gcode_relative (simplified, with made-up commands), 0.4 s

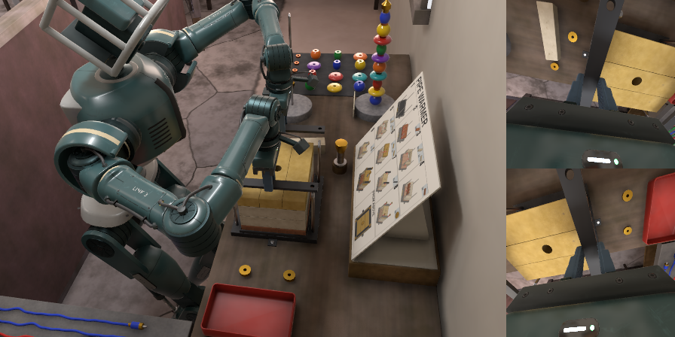R 398 -96 188, 0 0 -100, 0 -100 0, 26. L 397 124 189, 1 0 -100, 1 -100 0, 26. Base. Camera 572 -861 955, -20 71 -68, 98 19 -9

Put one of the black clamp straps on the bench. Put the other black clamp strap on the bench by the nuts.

T1 G91 G1 X-2.6 Y-57.6 Z0.2 A0.0 B0.0 C0.0 S10.0
T2 G91 G1 X-2.6 Y86.9 Z-0.6 A-0.2 B0.0 C2.8 S10.0
